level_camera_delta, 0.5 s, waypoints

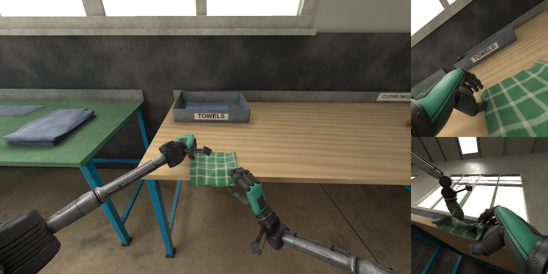R 96 455 411, -66 7 75, -1 -100 8, 61, tips 15 9 125, 21 85 126, 4 86 126, -13 86 121, -27 88 109. L -53 419 545, 16 89 42, -2 43 -90, 30, tips 15 -24 124, 21 -70 125, 4 -70 125, -12 -69 122, -27 -72 109. Base. Head 0 20. Camera 444, 0 53 85, 100 0 0

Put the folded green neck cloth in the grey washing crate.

R499497507500500500499t500500500i500500500m500500500r500500500l500500500 L500502500500500500504t500504501m500500500l500499500 B500500500 E500500
